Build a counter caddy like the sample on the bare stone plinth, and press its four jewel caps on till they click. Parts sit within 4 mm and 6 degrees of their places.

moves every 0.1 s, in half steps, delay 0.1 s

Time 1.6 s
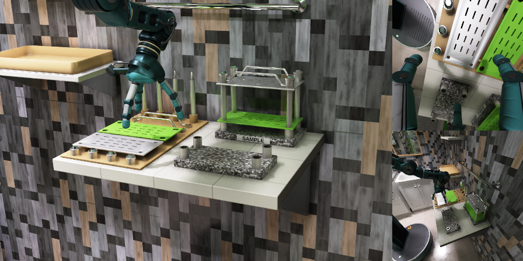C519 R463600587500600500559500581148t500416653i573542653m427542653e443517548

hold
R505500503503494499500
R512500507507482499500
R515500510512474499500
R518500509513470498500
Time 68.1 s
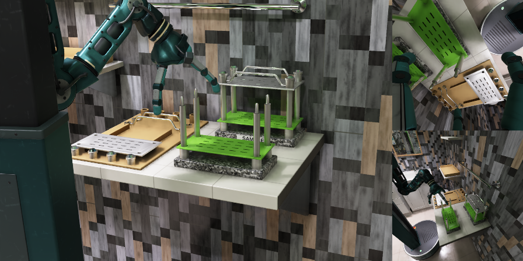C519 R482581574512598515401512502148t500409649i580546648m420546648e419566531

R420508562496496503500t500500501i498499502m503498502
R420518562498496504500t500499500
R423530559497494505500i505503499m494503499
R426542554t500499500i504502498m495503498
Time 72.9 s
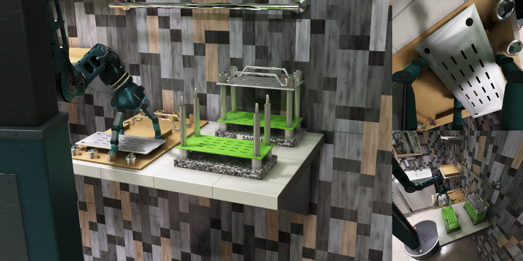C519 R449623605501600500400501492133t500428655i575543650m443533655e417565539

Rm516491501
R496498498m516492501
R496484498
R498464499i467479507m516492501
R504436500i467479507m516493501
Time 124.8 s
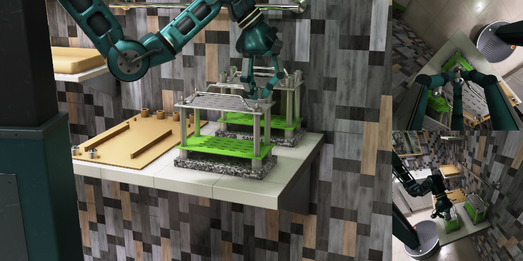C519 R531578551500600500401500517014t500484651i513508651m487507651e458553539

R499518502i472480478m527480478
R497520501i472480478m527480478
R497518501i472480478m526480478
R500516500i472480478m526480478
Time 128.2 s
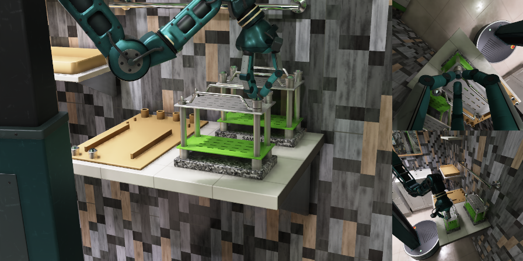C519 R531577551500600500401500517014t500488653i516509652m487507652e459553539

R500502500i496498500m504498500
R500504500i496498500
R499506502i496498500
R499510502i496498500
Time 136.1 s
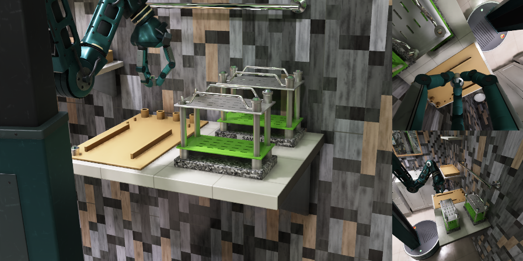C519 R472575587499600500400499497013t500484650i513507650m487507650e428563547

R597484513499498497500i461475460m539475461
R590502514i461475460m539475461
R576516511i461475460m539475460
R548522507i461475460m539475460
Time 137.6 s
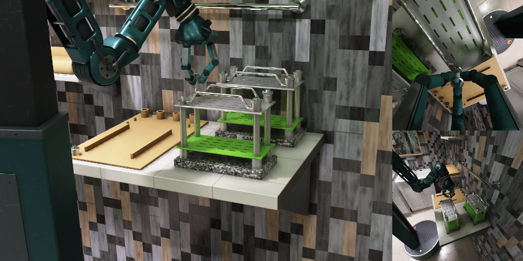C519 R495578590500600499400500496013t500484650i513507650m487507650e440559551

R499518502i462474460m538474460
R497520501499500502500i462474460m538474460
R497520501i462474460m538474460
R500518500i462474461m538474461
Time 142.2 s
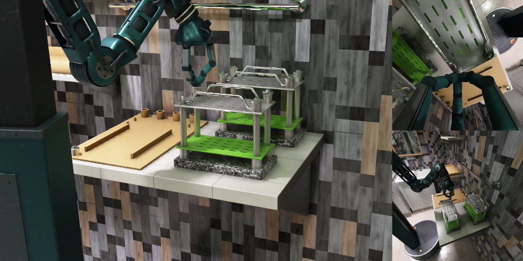C519 R495578590502600502400502496002t500492651i509505650m491505650e439559551

hold
R498518499t500502499
R492498498t500497500i501500500m499500500
R469480499t500487501i509505501m491505501
R437468496500498500500t500482502i515508502m485509502
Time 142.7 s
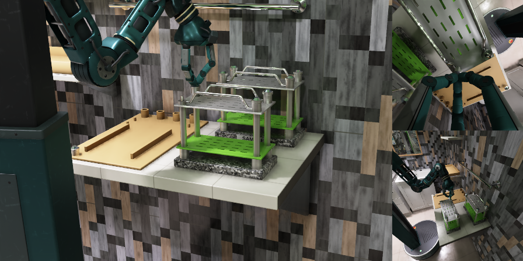C519 R494578590500600500400500496003t500491651i508505650m492505650e439559551

R407484492500496500500t500484501i514508502
R394508491
R393530493500498500500
R399544499
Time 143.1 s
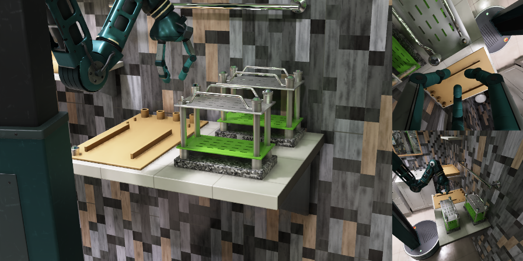C519 R473576589501600500400501494036t500473652i523513652m477513652e426564545

R406552502499498502500
R410558504
R407560505499498502500
R405560504501496503500
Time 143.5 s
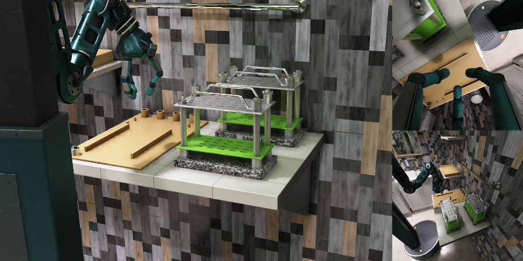C519 R455586589501600500400501493038t500473652i524514652m477513652e418566537

R408560503
R410562504499498502500
R409562506499498502500
R409560506
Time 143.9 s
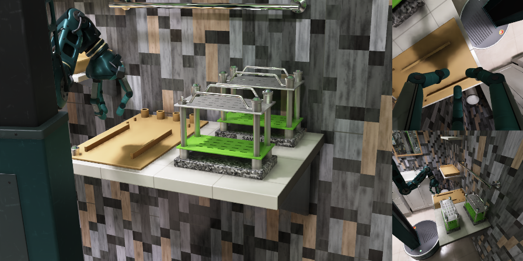C519 R434600590501600500400501491038t500473652i524514652m477513652e415566528

R412556503501498503500
R421550504
R444536502501498503500
R467520503
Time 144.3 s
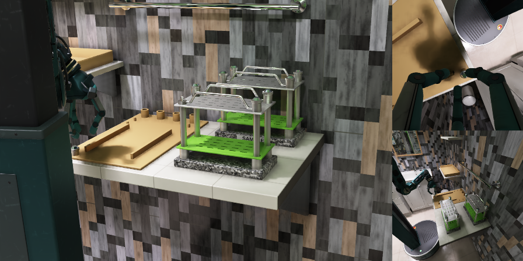C519 R415612591501600500401501489038t500473652i524514652m477513652e415566527

R486510501
R495504502
hold
hold
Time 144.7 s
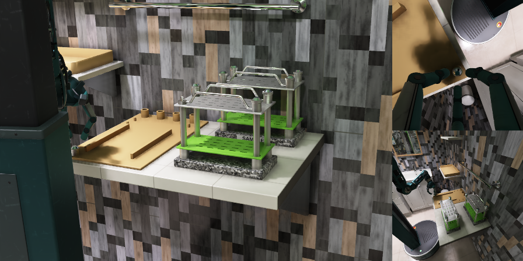C519 R411615592500600500401500489038t500473652i524514652m477513652e415566528

hold
R500512500
R500524500
R500532500
R500536500
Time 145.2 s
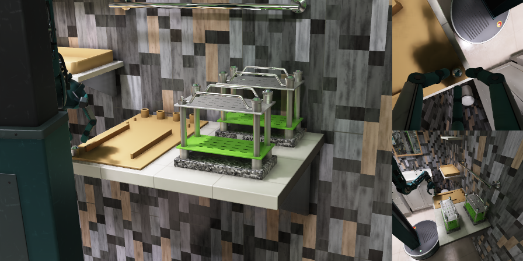C519 R411619592500600500401500489038t500473652i524514652m477513652e415566528

R500532500
R500522500
R500512500
hold
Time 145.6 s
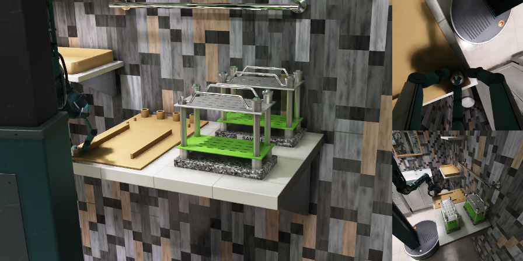C519 R411624592500600500401500489038t500473652i524514652m477513652e415566528

hold
Rt500502500i498499500m502499500
Rt500507500i493496500m507496500
Rt500511500i490494500m510494500
Rt500508500i493496500m507496500
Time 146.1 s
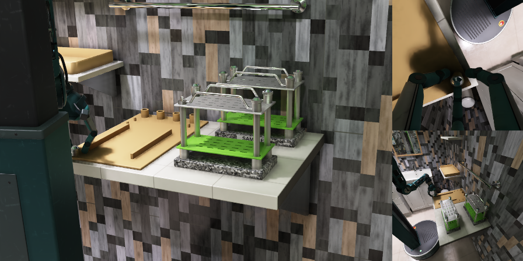C519 R411625592500600500401500489034t500475652i522513652m479512652e415566527

Rt500510496i486492493m513492493
Rt500522487i471483479m529483479
Rt500533476i460477461m540477461
Rt500533475i459477459m541476458
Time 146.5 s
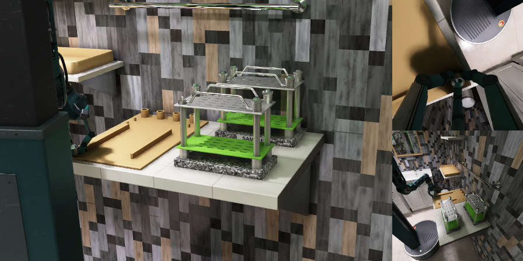C519 R411625592500600500401500489016t500484651i514508651m486508651e415566527

Rt500533475i460477458m542476456
Rt500532476i460477459m542476455
hold
R500496500m543475455
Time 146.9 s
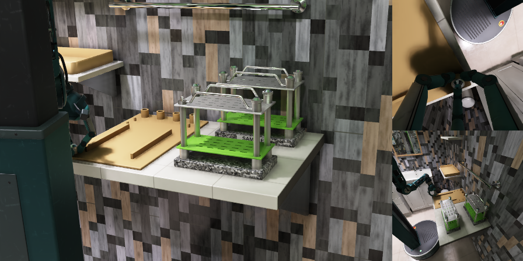C519 R411625592500600500401500489013t500486649i513507650m486508651e415566527

R502480501
R507462499
R529444493
R554432488500502500500
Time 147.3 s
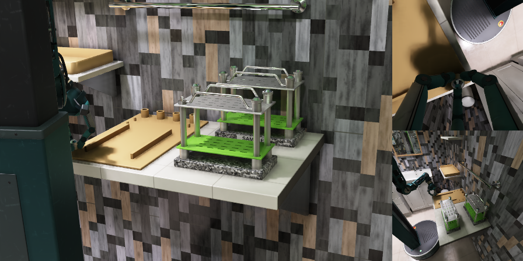C519 R411620592500600500401500489013t500486649i513507650m486508651e415566527

R571430486
R579434483498502499500
R582436482
R584436483501502498500
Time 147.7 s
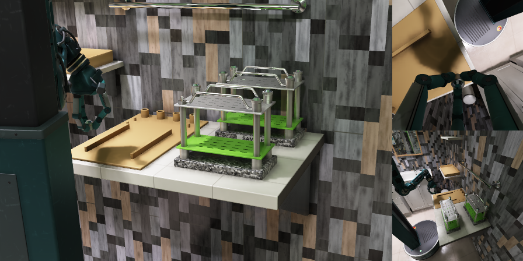C519 R426606589499600500401499490013t500486649i513507650m486508651e415566524

R583438485501504498500
R583436485
R584436483t500531477i460478459m543475454
R584438483498502499500i460478459
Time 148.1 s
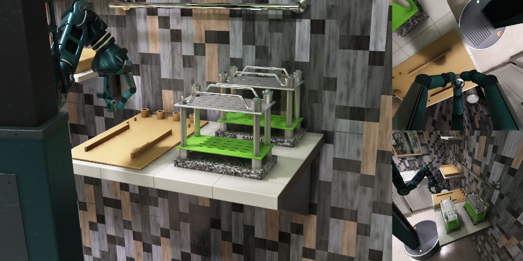C519 R444591584499600501400499492013t500486649i513507650m486508651e415566527

R584442483i460478459
R587448481499502497500i459478459
R593462474501502498500i459479459
R595478471500502500500i459479459
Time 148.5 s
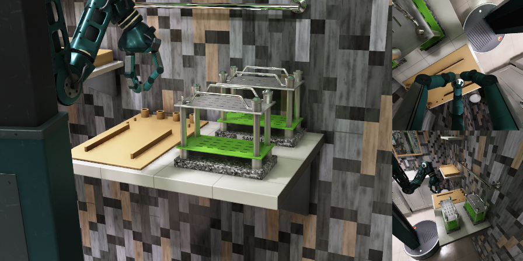C519 R463579580499600500400499493013t500486649i513507650m486508651e421565537

R590496471498502499500i459479459
R580508472499502497500i459479459
R554510479501502498500i459479459
R531508489i459479459
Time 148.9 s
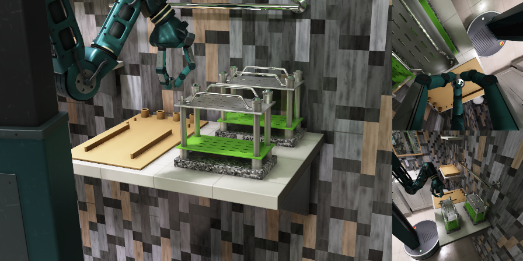C519 R482577573499600500400499495013t500486649i512507650m486508651e429564540

R514504496i459479459m543476453
Ri459479459
R500500500i459479459
Ri459479459
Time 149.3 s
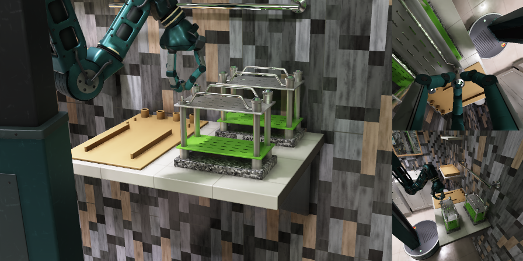C519 R487578572499600501400499495013t500486649i513507650m486508651e431564540

Ri459479459
Ri459479459
Rt499531478i459480460
Rt499531478i459480460
R500502500t499531478i459480460
R500510500499500502500t499531478i459480460
R500518500500500504500t499531478i459480460
R501520498t499531478i459480460m543475452
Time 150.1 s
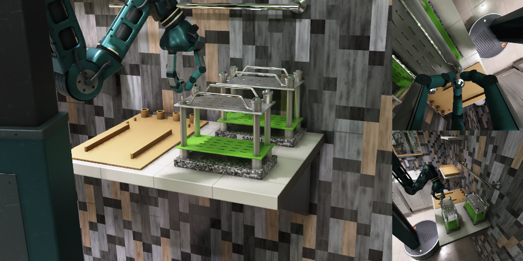C519 R487579572499600500400499495013t500486649i513507650m486508651e431564539

R501520498t499531478i459480460
R500518500t499531478i459480460
R500516500t499531478i459480460
Rt499531478i459480460
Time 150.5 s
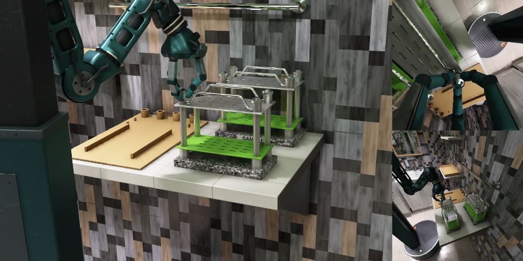C519 R487583571498600501400498495013t500486649i513507650m486508651e428565537

R500502500t499531478i459480460
Rt499531478i459480460m543475451
Rt499531478i459480460
Rt499524485i466483473m537479467
Rt500509496i487494493m515492492
Rt500499500i500500501m500500501
